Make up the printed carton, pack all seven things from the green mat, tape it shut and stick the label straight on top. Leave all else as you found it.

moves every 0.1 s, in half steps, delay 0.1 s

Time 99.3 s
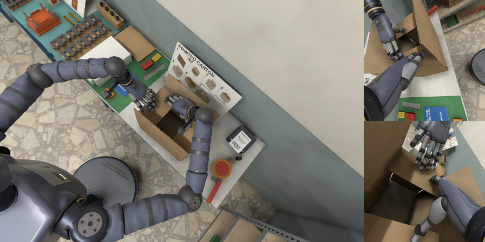C573 R522724321500600501432499573096t515463605i521630607m504631608r487631604l470624585e530692229 L471717335478597509410476536029t556396574i527357597m505347602r483355597l460377585e385687343

L493468505e495476507
Rt501503502 L485434508
L481418507501500496500
Rt501503503 L482424499502500488500
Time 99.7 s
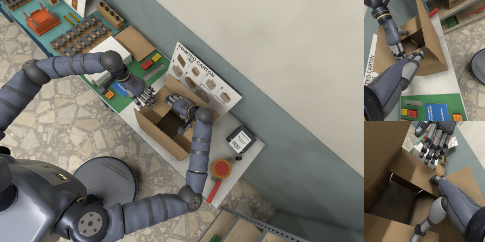C573 R522724321500600501432499573096t515464605i521630607m504631608r487631604l470624585e530692229 L469707336478597509410476536029t556396574i527357597m505347602r483355597l460377585e385682344

L488446484502498471500
L493474467504498455500
L497506450508498440500
Rm500498501 L501528439510498428500
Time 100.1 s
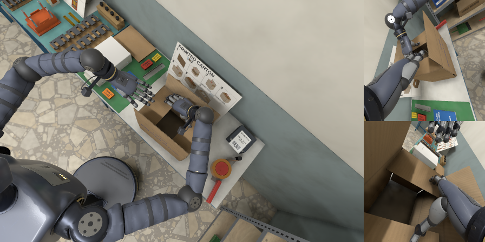C573 R522724321500600501432499573096t515464606i521630607m504631608r487631604l470624585e530692229 L467698331504599513406500535029t556396574i527357597m505347602r483355597l460377585e376683347

L504538431509498420500
Rm500498501 L504540431509498420500
L508542442509498432500
L511544460507500449500
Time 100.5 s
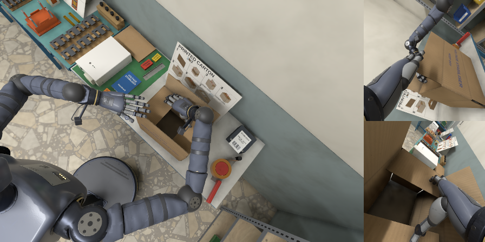C573 R522724321500600501432499573096t515464606i521630607m504630608r487631604l470624585e530692229 L471706316562576521423553535029t556396574i527357597m505347602r483355597l460377585e354715338

L519542489502500471500
L525536519499500492500
L534528538496500503500
L539522545495500505500
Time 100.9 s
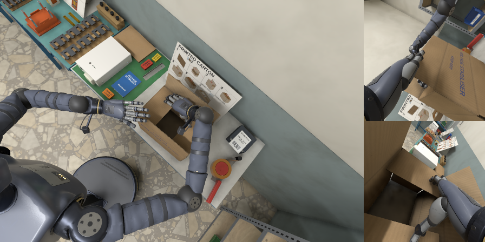C573 R522724321500600501432499573096t515464606i521630607m503630608r487631604l470624585e530692229 L476713318570568521430562535030t556396574i527356596m505347602r483355597l460377585e353722334

L539526549
Rt502502502 L542534551
Rm502498501 L542544553506498497500i497503504
L537554549509498495500i497504505
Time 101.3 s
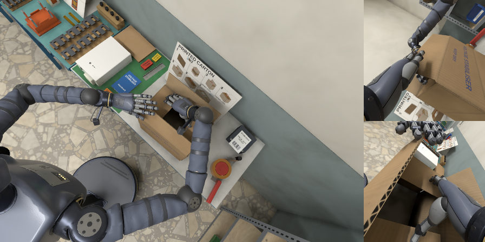C573 R522724321500600501432499573096t514464607i521630607m503630608r487631604l470624585e530692229 L484717327572566520432563536032t556396574i528352591m504345600r483355597l460377585e357718337

Rt503501501 L523558533505496503500
Rm502498502 L504556514496494515500m502503503
L485544494484492527500i499506507m503503504
Rm500499502 L471532480473490540500i501506508
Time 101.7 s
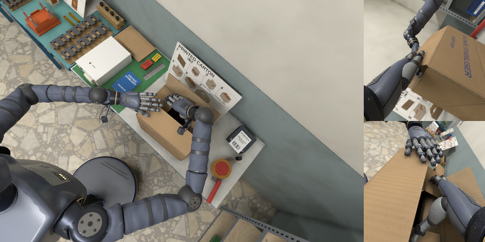C573 R522724321500600501432499573096t517464606i521630607m506630608r487631604l470624585e530692229 L486726331567572520426560531031t555395574i525353592m503345600r483355597l460377585e358719336

L466518473472492548500i501506508m503503504
Rt499501501m498499501 L466504473475494552500i502507508m505504505
Rm497499501 L468496474477496554500m506505506
Rt497501501 L470494476482498555500m507505506
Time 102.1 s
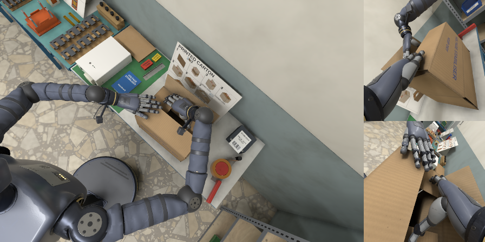C573 R522724321500600501432499573096t518463606i521630607m506630608r487631604l470624585e530692229 L478727325537593506408536516031t556396574i525356596m501344598r483355597l460377585e363713339

Rt497502501m497499501 L475494479487500552500i502506507m507506507
Rt496502501m497499501 L481498482492502546500i502506506m508507508
L489508491498502531500m505507508
L493520497501502518500
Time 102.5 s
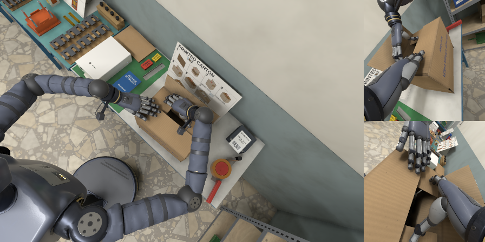C573 R522724321500600501432499573096t516464606i521630607m504631608r487631604l470624585e530692229 L474725322511599499401511513029t556396574i526359600m506346601r482355597l460377585e370705342

Rt498501501 Li502503503m503506507
L495520497m502507508
Lm502508509
Rm500499500 Lm501509510
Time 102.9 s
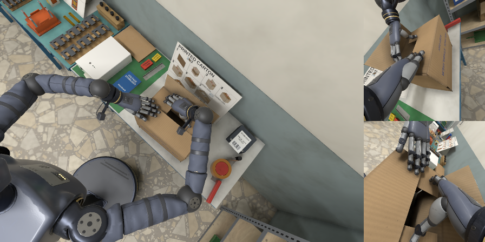C573 R522724321500600501432499573096t515464606i521630607m503630609r487631604l470624585e530692229 L473726322510600499401510513030t556396574i526357597m506344599r483355597l460377585e371705342

R504500499t499505504i500495504m500494504r500495504l501496505 Li502504504r500501501
R502470498t500512509i500487510m501487510r500488510l502489511e506478499 Lm501510510
R499436494t500512510i500488510m501488510r500488510l502489511e508466499
R499412492500502500500i500488509m501487509r500488509l501489509 Li502504505m500510510
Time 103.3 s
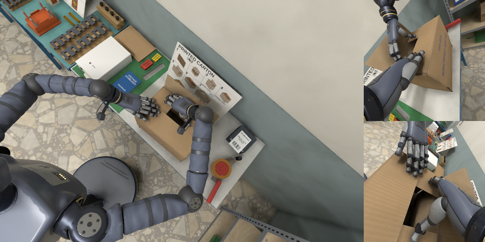C573 R521717320500600500432500573096t515473614i521620616m504621617r487621613l472615594e531688229 L474726322510599499401510513030t556396574i527358598m506345599r483355597l460377585e371705342

R499402494500508500500t500506504i500488508m500488508r500487508l500489508 Lm500510511
R504412497502518502500t500504502i500486507m500488507r500487507l500490507 Li502503504
R512428502506528501500t500504502i500485505m500488504r500488504l500490506 Li502503503m500511511
R523446507508538501500t500505503i500487502m500487501r500488501l501492504 Li502503503m499512512
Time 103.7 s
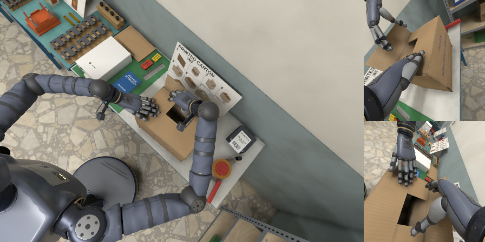C573 R522698320500600503442498581096t515480618i521603625m504606625r488606621l472602604e532681229 L473726322510599499401510513030t556396574i526357598m506345600r482355597l460377585e371705342

R530460510508546501500t500508505i500490501m500488501r500488500l501494503
R530470510508550503500t500508504i500488500m500487500r500488500l500498501 Lm499512512
R528478510510552503500t500512503i500490500m500488500r500488500 Li503502502m499512513
R528486510510552501500t500512502i500496500m500495500r500495500l500493503 Lm499513513
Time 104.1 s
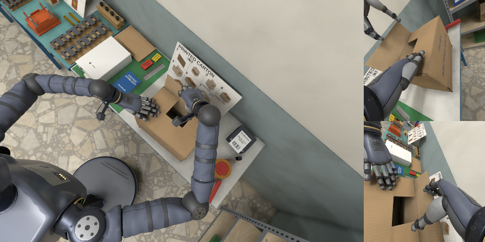C573 R528690322501600510476491597084t515490623i521588626m504589625r488590621l472597606e533679224 L474726322510599499401510513030t556396574i526357598m505345600r482355597l460377585e371705342

R527494508508552501500t500511501i500498500m500496500r500496500
R525502509508552503500t500513500l500492502e503494477 Li503502502
R525508507510552503500t500506501i500496500l500496501 L496518499m500514513
R523512507510552501500t501518500i500489499m500494499 Li502501501m500514514
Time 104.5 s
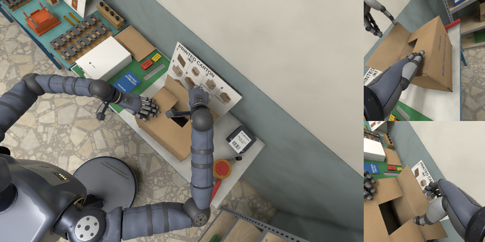C573 R533690323504599515510485598067t515504624i521586626m504586625r488586621l472588609e534678220 L474726322510599499401510513030t556396574i527357598m504345600r482355597l460377585e371705342

R521516507508548501500t500504500i501500500m500499500 Li502501501
R517528506506538501500t500509499i500498500m500498500 Lm500514514
R511540505504526501500t500495499i500506500m500503500 Li502501501
R504548501m500502500 Lm500515515
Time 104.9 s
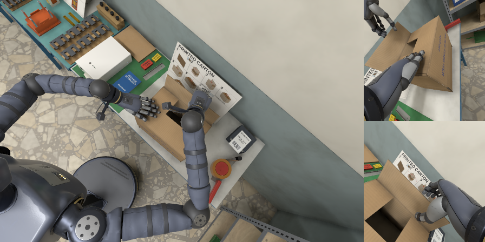C573 R538695325509598519543479588055t515513624i521582625m504584625r488586621l472588609e533680219 L474726322510599499401510514030t556396574i528357597m504345600r482355597l460377585e371705342

R495546495498504500500t500495500
R483524480494502503500 Li501501501m500516515
R471502468492500503500
R466496460491500505500
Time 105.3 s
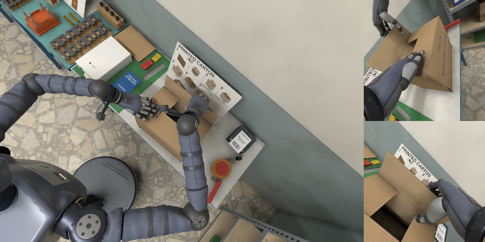C573 R535701322508598516545482587063t515508624i521586625m504585625r488586621l472588609e533682217 L474726322511599499401510514030t556396574i528357598m504346601r482355598l460377585e371705342

R466498460487498506500 Li499500500m500516515
R467506464485498508500i500496500
R471516470483500508500i500494501 Li499499499
R474528473483500508500i501492501m500497500 Li499499499
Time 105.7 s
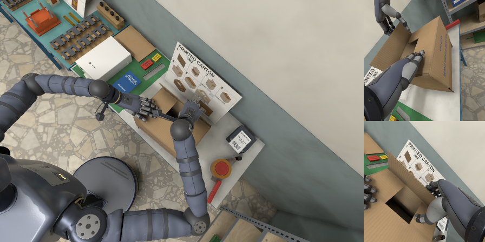C573 R528701313504600508546492589067t515508624i520591625m504588625r488586621l472588609e534681213 L473725321511599500402511515029t556396574i527358598m508347603r482355598l460377585e371705342

R476540475483498508500i501490501m500496500 Lm496514513
R483550478487498508500i501490500m500496500e499504490 L498518500m495514513
R488556486489498508500i501491500e500502486 L498514498500496512500m495514513
R490556489e499506490 L495510495m495514513
